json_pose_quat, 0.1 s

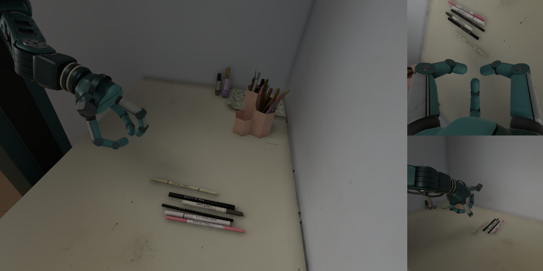R 427 -142 143, 53 -1 -85, -85 2 -53, 26, tips 0 -25 137, 17 10 137, -17 10 137. Camera 653 -484 479, -13 76 -64, 98 21 5
{"arm": {"position": [0.427, -0.142, 0.143], "rotation": [0.192, -0.672, 0.688, -0.197], "gripper": 0.026, "thumb": [0.000, -0.025, 0.137], "index": [0.017, 0.010, 0.137], "middle": [-0.017, 0.010, 0.137]}}

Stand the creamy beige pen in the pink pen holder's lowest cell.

{"arm": {"position": [0.427, -0.142, 0.141], "gripper": 0.021, "thumb": [0.000, -0.018, 0.137], "index": [0.016, 0.009, 0.137], "middle": [-0.016, 0.009, 0.137]}}
